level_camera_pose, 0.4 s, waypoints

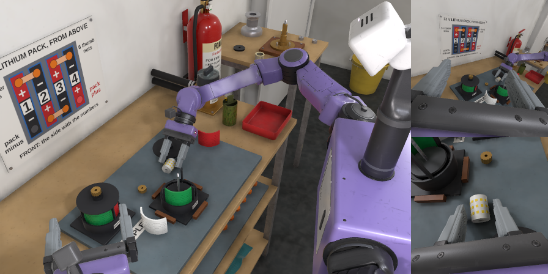R -107 811 882, -30 64 -70, -92 -1 39, 46. L -179 484 387, -28 7 96, 96 0 28, 94. Base. Camera 849, 0 63 78, 100 0 0
R473703471470564430408499539046 L455621347472507596596500528094 B500500500

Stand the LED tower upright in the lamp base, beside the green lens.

R473703470470564430408499539025
